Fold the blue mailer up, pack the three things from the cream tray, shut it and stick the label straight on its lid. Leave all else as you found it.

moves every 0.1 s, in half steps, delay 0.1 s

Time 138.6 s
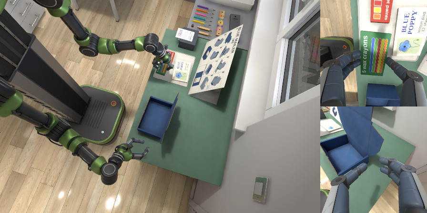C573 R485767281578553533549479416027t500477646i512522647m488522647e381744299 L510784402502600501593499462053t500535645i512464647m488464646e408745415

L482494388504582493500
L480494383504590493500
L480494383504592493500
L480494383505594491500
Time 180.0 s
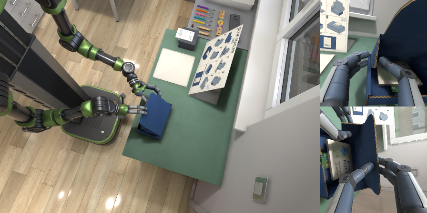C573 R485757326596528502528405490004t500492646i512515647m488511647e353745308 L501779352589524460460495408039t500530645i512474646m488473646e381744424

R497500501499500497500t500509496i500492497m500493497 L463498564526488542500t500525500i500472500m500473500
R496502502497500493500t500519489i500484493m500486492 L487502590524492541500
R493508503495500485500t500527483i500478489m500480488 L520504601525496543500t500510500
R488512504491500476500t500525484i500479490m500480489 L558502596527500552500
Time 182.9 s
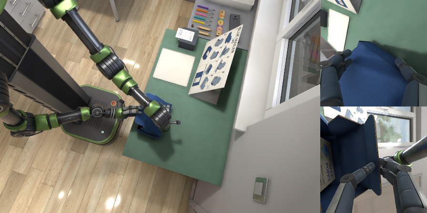C573 R479767328595468503468406511000t500496644i512513646m488509646e342742303 L517784326517582554504554416100t500559646i512442646m488443646e445719370

hold
L501498503
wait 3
R497504501
R497510501
R497518501500502500500
R498526499501502503500
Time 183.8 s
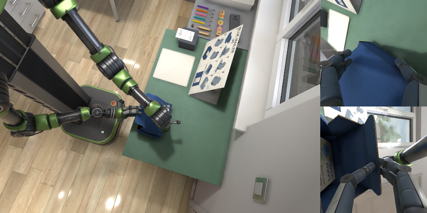C573 R479767328595468503468406511000t500496644i512513646m488509646e342742303 L517784326517582554504554416100t500559646i512442646m488443646e445719370

R501532498501500505500
R507534497502500508500t500519489m500478488 L499500502
R511532497502500508500 L499502502
R512530496504500509500t500515492i500484493m500483491 L496504502500498500500
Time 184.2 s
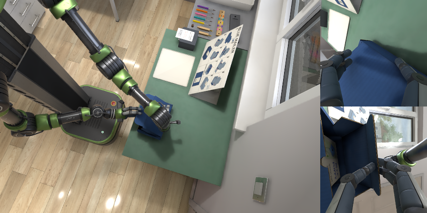C573 R479772328596471503470405510000t500496644i512512645m488509646e343743303 L517784326517582554505554416100t500560646i512442646m488443646e445718370

R515526495504502512500t500505498i500496499m500494498 Lt500499500
R512522496507502516500t500500499i500503501m500500501
R509520496507502523500t500498499i500505501m500501500 L493504503499498502500
R503516499508500529500t500497499i500506501m500501500 L493504503499498502500
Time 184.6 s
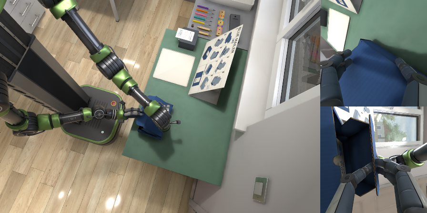C573 R481775327597476502476403508001t500495644i512512645m488513647e344743304 L517784326516582554506554416100t500560645i512442646m488443646e445719370

R499514502511500532500t500496500i500505500m500501499 L493504503499496502500
R496514502513498536500t500484501i500512501m500507499 Lt500499500
R495514504514498539500i500509501m500506499 L493502503500496500500
R494512506516498540500t500488501i500505501m500504498 L493502503500494500500
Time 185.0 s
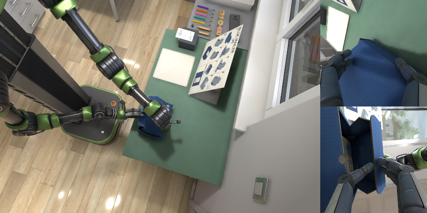C573 R481778326600493501493400503019t500486644i512521646m488523647e343743304 L516785326515583554507554416100t500559645i512442646m488442646e445719370

R494512506517500545500t500494501i500499500 L493502503500492500500
R494512506519500549500i500498500 L493504503499492502500
R497512505521500555500m500494499 L492504502497490501500
R497512505521498557500i500499500m500491499 L492506502497488501500
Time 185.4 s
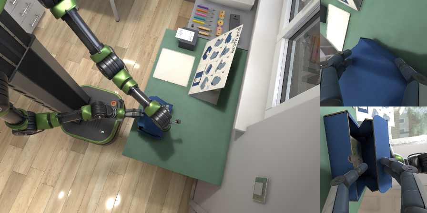C573 R480780327599512501512401496033t500477645i512523647m488531646e344743305 L516785326514583554509554416100t500559645i512442646m488442646e445718370

R500514504521498557500m500490499 L489506503496484500500
R501516503519498554500m500489499 L489508503496482500500m500501501
R503518502517498545500m500490500 L489508503496480500500
R503520502513498536500m500492500 L489510503496478500500t500501500
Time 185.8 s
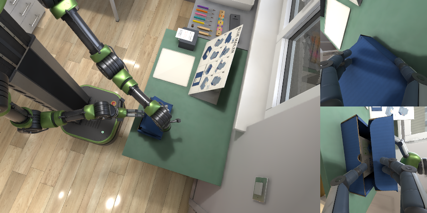C573 R479783327590543504543411485029t500477645i512522647m488523645e352745308 L515785326509584553517551416099t500558645i512442646m488441647e445719371

R503522502510498525500m500496501 L487512502496478500500m500501500
R501524503507500516500m500500502 L487514502496478500500
R498524503504500509500m500504503 L487514502494478499500m500502500
R496524502m500506503 L487516502492480498500m500503500
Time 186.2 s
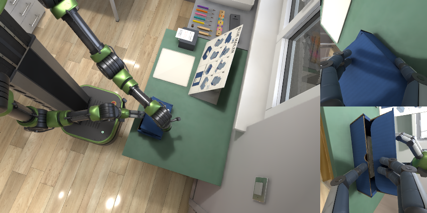C573 R479787327584554507554418481025t500477645i512522647m488515644e356745309 L514787326504585552526549417101t500559645i512442646m488440646e445719371

R496520502m500508503 L488518504490482497500
R496516502m500510503 L490520505489486495500
R496510502m500511503 L490522505489490495500m500505501
R495506504m500513503 L489522507489492495500m500507501
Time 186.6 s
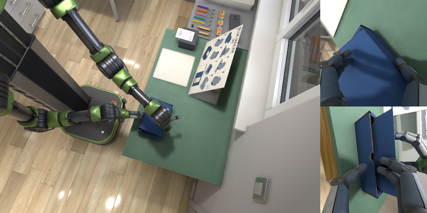C573 R478791328583556507556419480025t500477645i512522647m488515645e355745309 L513789326501588548534545418102t500559645i512442646m488438645e444721372

Rm500515503 L490520505489494495500m500508502
Rm500516503 L491518506m500509502
Rm500517503 L492514505m500509502
Rm500518503 Lm500510502
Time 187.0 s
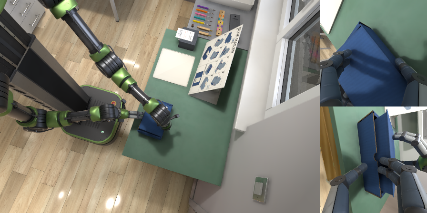C573 R477792328583556507556419480026t500477645i512522647m488517646e355745309 L512790326501589545537542417102t500559645i512442646m488438645e443723374

R504496500m500519503 Lm500511503
Rm500520503 Lm500512503
Rm500520503 Lt500500501m500513503
Rm500520503 Lm500513503
Rt500496500i500504500m500524502 Lm500514503
R501494498498498496500t500493500i500507500m500528501 Lt500499500
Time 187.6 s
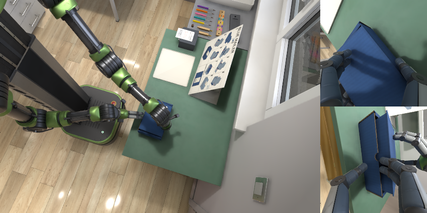C573 R476792328583556507556420480029t500476645i512523647m488521646e355745309 L512790326501589545537541417102t500560646i512442646m488439646e443723374

R494496494494496494500m500529501 Lt500498500i500503500m500507501
R485496491491492492500m500528501 L492514505497500498500t500492501i500507501m500508501
R478492486486490489500m500526501 Lt500487501i500510501m500511501
R479484485485488486500 Lt500489501i500507501m500510502
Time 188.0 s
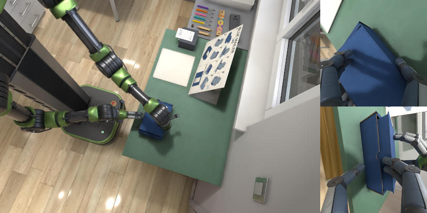C573 R475792327584554507555418484043t500470646i512529647m488533646e352745309 L513790326501589545538541417100t500560646i512446647m488439646e443722374

R485474486482486484500m500517500 Lt500493501i500502500m500508502
R503466488482484484500m500511500 L491508506t500496501i500498500m500507502
R516470489481486486500m500486500 L496498507t500496501i500499500m500509502
R527478491484488488500m500480500 L499484509t500486501i500507500m500516502
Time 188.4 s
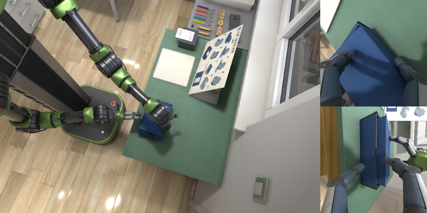C573 R473788325588548509548412497052t500470646i512529647m488549647e347744308 L512791326501590544538540417096t500557646i512450647m488439646e442723375

R530488490486490492500m500481500 L507466511t500474500i500516500m500524502
R523500493489492498500 L521448522t500471499i500518500m500525501
R515506495491496506500m500495500 L537434539t500475496i500522497m500525497
R507516497494498517500 L549434565t500471490i500526493m500527493
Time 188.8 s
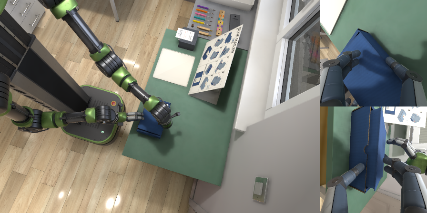C573 R477787323588546510545411504043t500470646i512529647m488531647e349744309 L514786327501590544538540417053t500533646i512465647m488462648e442724376

R505524499496500526500 L557444591500502500500t500474489i500527492m500527492
R505530499496500530500 L555462613503510499500t500479491i500521494m500521494
R504530498498500527500 L544478613505516499500t500510506i500495504m500497504
L526488581505516499500t500508507i500494504m500495504
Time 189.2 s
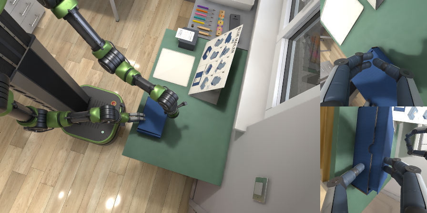C573 R478791323581558509557418507043t500470645i512530646m488530647e357745310 L524777343503590544535540415000t500506637i512492641m488490641e445726383

R500514500i500498500 L511494544504510498500t500516509i500487506m500489506
Rm500499499 Lm500495502
Lt500506502
Ri500497500m500498499
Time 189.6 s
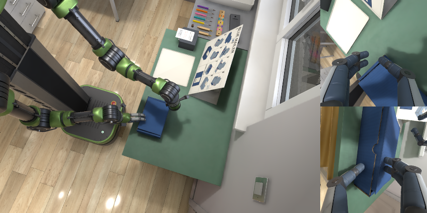C573 R478792323579561509560420507043t500470645i512530646m488530647e359745310 L525777349506589545532541414024t500521645i512480646m488480646e444728386

R499500502500500500500 Lm500499500
R499498502
Ri500497500m500498500
Rm500498500
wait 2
R498510499499500502500 L504500533504520498500
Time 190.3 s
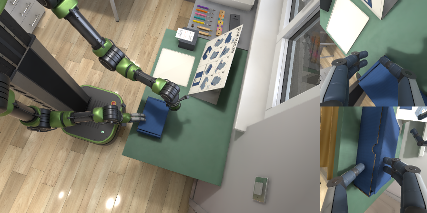C573 R478792323579561510560420507042t500470645i512529647m488529646e359745310 L525777349506589545532541415026t500522645i512479647m488479646e444728386

R498526499499500506500 L511504582513550494500
R500534500i500497500 L510506626521578489500
R500534500m500498501 L498506646524598484500
R500524500 L479506649524606480500
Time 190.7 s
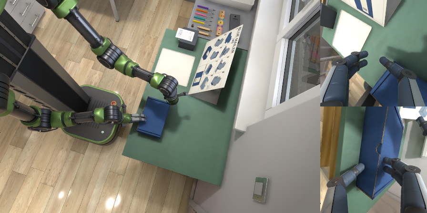C573 R479796322578562509562422507043t500470645i512529647m488530646e360746310 L527777364526584547505548412026t500522645i512479647m488479646e437734394

R500518500 L460506647523610477500
L448506646525612475500
Rm500494500 L444506646523612474500
Ri500493499m500493500 L442506645523610470500
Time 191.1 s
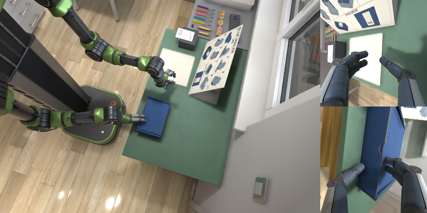C573 R478796322579561509561421507045t500470645i512532647m488533647e359745310 L521778387560574531463559429026t500522645i512479647m488479646e415744410

Ri500492499m500492499 L442506645523610467500
L441506642525608463500
Ri500491499m500491499 L442506641526604462500
Ri500491499m500491499 L453506635528602458500
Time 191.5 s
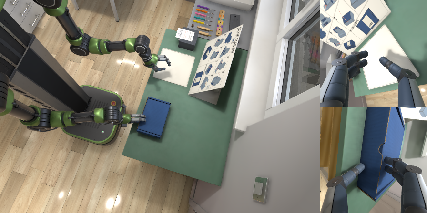C573 R478796322579561509560421507045t500470645i512532647m488532647e360746310 L513779409581559496444575465026t500522645i512479647m488479646e393746416

Ri500490499m500490499 L471508632530600455500
L503508626533596454500
R500514500i500490499m500489499 L541510621532586456500
Ri500489499 L569508617528568466500
